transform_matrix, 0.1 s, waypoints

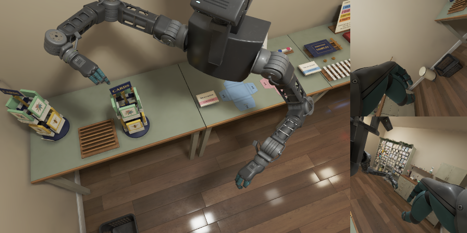R 437 -367 623, -10 42 -90, 31 87 38, 17, tips 15 24 124, 15 69 125, 7 43 74, -10 40 66. L 492 335 281, 42 20 -89, -76 60 -22, 24, tips 15 -27 125, 24 -66 126, 6 -66 125, -10 -40 66. Base. Camera 794 137 1311, -42 -21 -88, -43 90 -1
right matrix: -0.945 0.314 -0.096 0.437 0.247 0.872 0.422 -0.367 0.216 0.375 -0.901 0.623; gripper: 0.017; thumb: 0.015 0.024 0.124; index: 0.015 0.069 0.125; middle: 0.007 0.043 0.074; ring: -0.010 0.040 0.066
left matrix: -0.490 -0.765 0.418 0.492 -0.772 0.604 0.200 0.335 -0.405 -0.224 -0.886 0.281; gripper: 0.024; thumb: 0.015 -0.027 0.125; index: 0.024 -0.066 0.126; middle: 0.006 -0.066 0.125; ring: -0.010 -0.040 0.066
base: 0.000 0.000 0.000

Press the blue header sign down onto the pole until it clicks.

right matrix: -0.735 0.576 -0.358 0.415 0.344 0.772 0.535 -0.344 0.584 0.270 -0.765 0.637; gripper: 0.016; middle: 0.007 0.043 0.075
left matrix: -0.490 -0.764 0.421 0.493 -0.769 0.606 0.203 0.335 -0.410 -0.224 -0.884 0.280; gripper: 0.025; middle: 0.006 -0.067 0.125
